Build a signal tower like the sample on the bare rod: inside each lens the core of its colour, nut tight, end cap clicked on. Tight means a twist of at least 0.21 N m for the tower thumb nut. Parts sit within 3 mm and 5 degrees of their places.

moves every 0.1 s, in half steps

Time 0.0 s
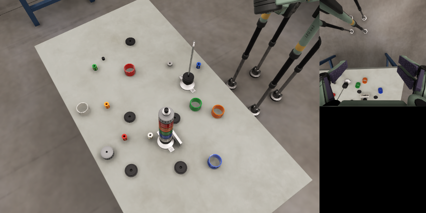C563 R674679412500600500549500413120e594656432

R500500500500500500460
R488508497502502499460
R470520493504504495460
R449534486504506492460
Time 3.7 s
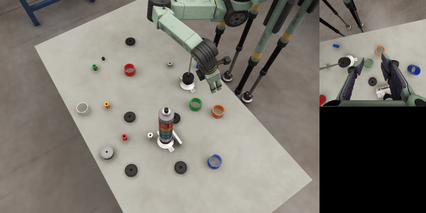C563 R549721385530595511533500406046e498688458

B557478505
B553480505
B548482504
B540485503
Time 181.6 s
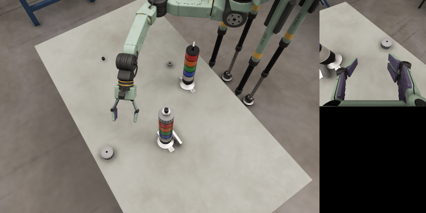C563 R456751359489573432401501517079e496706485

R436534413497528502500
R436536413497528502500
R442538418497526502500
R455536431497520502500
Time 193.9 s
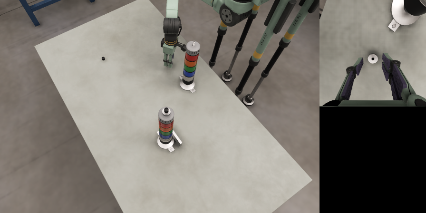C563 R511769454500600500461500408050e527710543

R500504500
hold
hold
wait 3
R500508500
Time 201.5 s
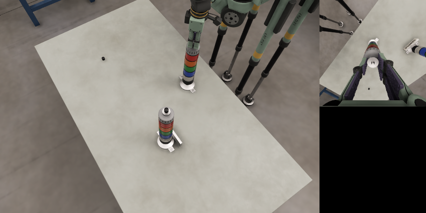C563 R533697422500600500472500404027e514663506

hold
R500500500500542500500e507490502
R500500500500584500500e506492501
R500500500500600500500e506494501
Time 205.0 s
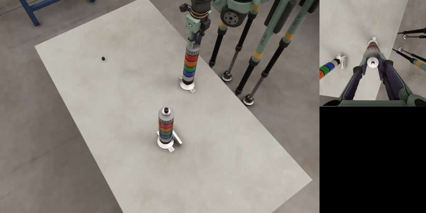C563 R533698422499600500565500576027e517659508

R500500500500396497500
R500500500502394499500
R500500500500394500500e477532480
R500500500500394500500e494510495
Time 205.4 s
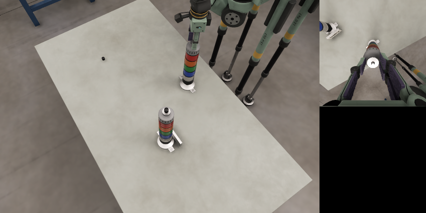C563 R533698422500600500492500600036e508671501

R501500502500396500500e500502500
R500500500500394500500e501498502
R500500500500396500500e505494504
R500500500500396500500e502498499
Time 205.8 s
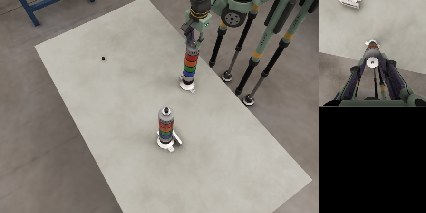C563 R533698422500600500423500564036e508671502

R500500500502396499500e500498500
R500500500502396499500e498502497
R500500500500396500500e499504498
R500500500500396500500e499502498
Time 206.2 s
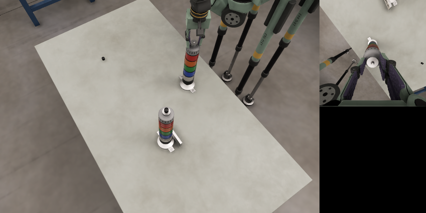C563 R533698422500600500400500490036e508671501

R500500500500396500500e499502498
R500500500500396500500e501498502
R500500500500396500500e504494505
R500500500500394500500e501498502
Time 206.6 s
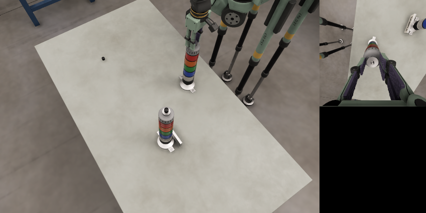C563 R533698422500600500436500423036e508671502

R500500500500396500500e500500500
R500500500502394499500e496504495
R500500500502396499500e498502497
R500500500500394500500e502498503
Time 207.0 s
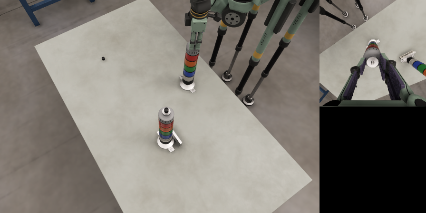C563 R533698422500600500510500401036e507671501

R500500500500396500500e502498503
R500500500500394500500e500500500
R500500500500394500500e501498502
R500500500500396500500e499502498
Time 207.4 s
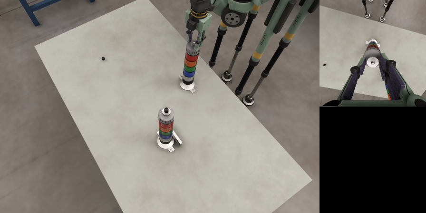C563 R533698422500600500578500438036e508671502

R500500500500394500500e494510492
R500500500500410500487e498504497
R500500500500482500500e517476515
R500500500500562500500
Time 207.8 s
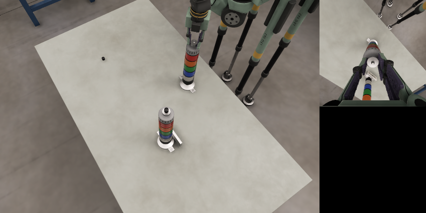C563 R533698422500600500594500467028e508670502

R500500500500598500500e548436536
R500500500500606500500e536456523
R500500500500608500494e512486506
R500500500500606500500e499502498
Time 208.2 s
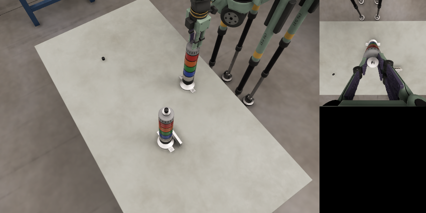C563 R533698422500600500544500410027e515662507

R500500500500608500500e500500500
R500500500500608500500e500500500
R500500500500606500500e498502497
R500500500500604500500e503496500
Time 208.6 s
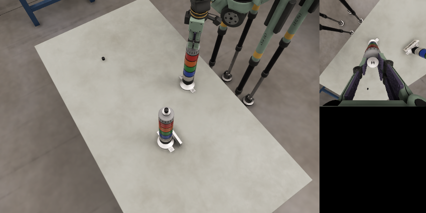C563 R533698422500600500465500406027e515662507

R500500500500606500500e504496502
R500500500501606502500e499500498
R500500500501608502500e502498499
R500500500500606500500e503496500
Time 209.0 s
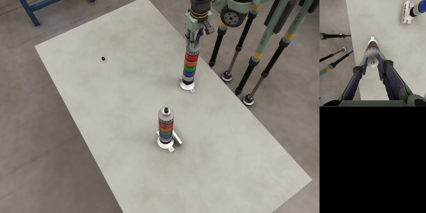C563 R533698422500600500409500460027e515661507

R500500500498608501500e500502500
R500500500498608501500e496506498
R499500498500604500500e495506496
R499500498500606500500e500498500
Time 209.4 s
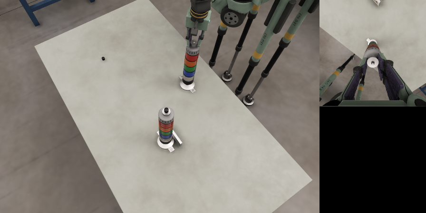C563 R533698422500600500407500538027e515662507

R500500500500606500500e501498502
R500500500500606500500e497502500
R500500500500606500500e503496500
R500500500500606500500e504496502
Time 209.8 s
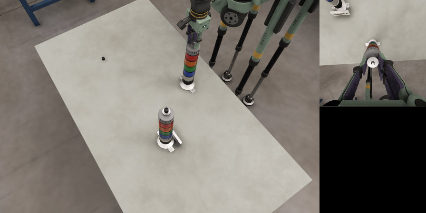C563 R533698422500600500463500593027e515661507

R500500500501608502500e499502498
R500500500501606502500e500500500
R500500500500604500500e504496502
R500500500500608500500e501498502
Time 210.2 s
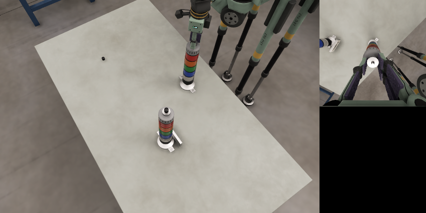C563 R533698422500600500540500591027e516661507

R500500500500606500500e517480509
R500500500500598500500
R500500500500562500500
hold
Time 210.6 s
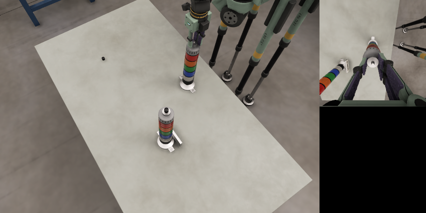C563 R533698422500600500584500555027e522655510

R500500500500502500500
hold
R500500500500492500510
R500500500500456500509e470530488
R501500502500416500500
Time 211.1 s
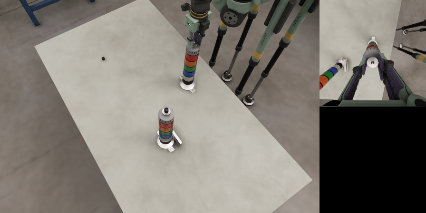C563 R533698422500600500576500565032e519657509

R498500501500398500500
R498500501501394502500e445568462
R500500500501394502500e460552468
R502500499500394500500e485520487
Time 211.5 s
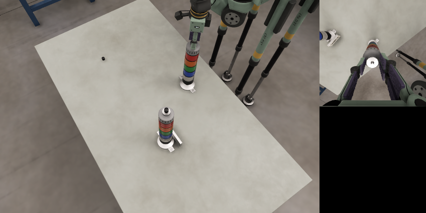C563 R533698422500600500507500600036e508670502

R500500500500396500500e496506495
R500500500500394500500e499502498
R500502500502394499500e499502498
R500500500502394499500e499500498
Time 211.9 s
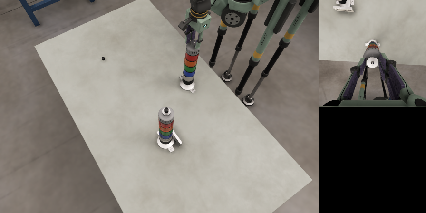C563 R533698422500600500435500576036e508671502

R500500500500392500500e502498499
R500500500500394500500e504494502
R500500500500396500500e500500500
R500500500500392500500e501498502
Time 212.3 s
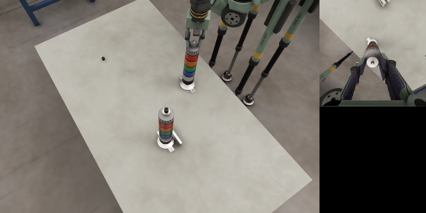C563 R533698422500600500400500506036e508671502

R500500500500396500500e498504497
R500500500500396500500e499504498
R500500500500394500500e501498502
R500500500500396500500e501498502
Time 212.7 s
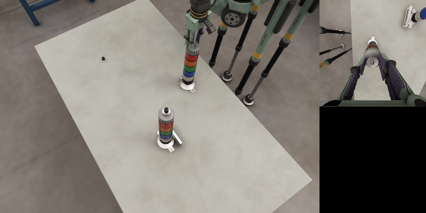C563 R533698422500600500425500434036e508671502

R500500500500392500500e500500500
R500500500502396499500e500498500
R500500500502396499500e499500498
R500500500500396500500e500500500
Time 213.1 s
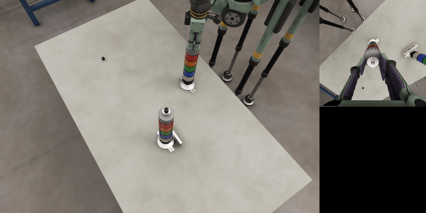C563 R533698422500600500495500400036e508671502

R500500500500392500500e504496505
R500500500500396500500e500500500
R500500500500394500500e499502498
R500500500500394500500e498504497
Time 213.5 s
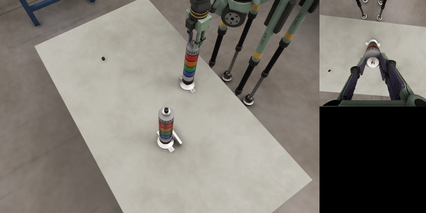C563 R533698422500600500569500427036e508671502

R500500500500396500500e498504497
R500500500500410500487e491514489
R500500500500482500500
R500500500500564500500e531456527
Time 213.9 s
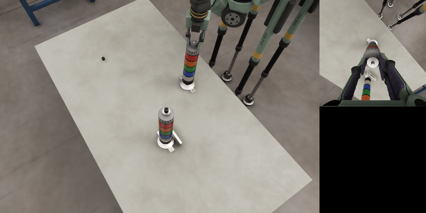C563 R533698422500600500596500471031e507672501

R501498502500602500500
R500498500500606500500e539448528
R500498500500606500500e519476511
R500498500501600502494e512486506
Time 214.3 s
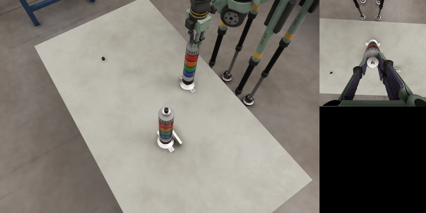C563 R533698422500600500548500412027e514662507

R500498500500578500500e507492502
R500498500500550500500e497502500
R500498500500538500500
R500498500500534500500e500500500
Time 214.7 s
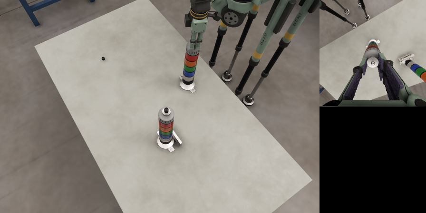C563 R533698422500600500505500400027e515661507

R500498500500536500500e495506496
R500498500500540500500e496504498
R500498500500564500500e504496502
R500498500500590500500e504496502
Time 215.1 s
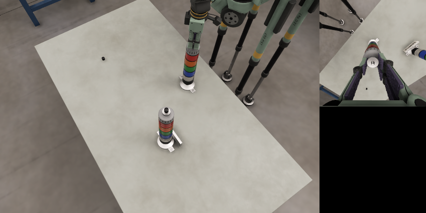C563 R533698422500600500469500405027e515662507

R500498500498604501500e500500500
R500498500498608501500e496504498
R500498500500608500500e502498499
R500498500500606500500e503498500
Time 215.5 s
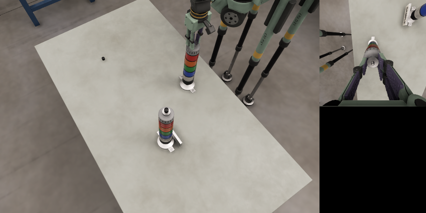C563 R533698422500600500411500454027e515662507

R500498500501608502500e497502500
R500498500501608502500e503494500
R500498500498606501500e505494504
R500498500498606501500e500502500
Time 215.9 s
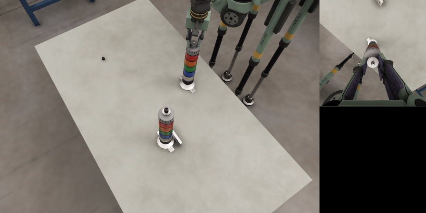C563 R533698422500600500405500532027e516661507

R500498500500606500500e495506496
R498498501500608500500e500500500
R498498501501608502500e503494500
R498498501501606502500e500498497
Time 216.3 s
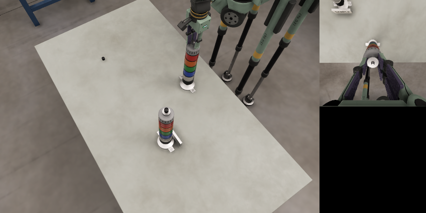C563 R533698422500600500457500590027e515662507

R498498501500608500500e498502497
R498498501500606500500e503498500
R498498501501606502500e502498499
R498498501501608502500e512484506
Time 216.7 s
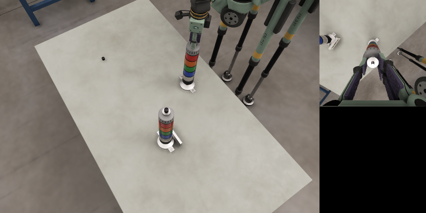C563 R533698422500600500535500594027e515662507

R498498501500606500500e521474511
R498498501500600500500e526472510
R498498501501562502500
hold
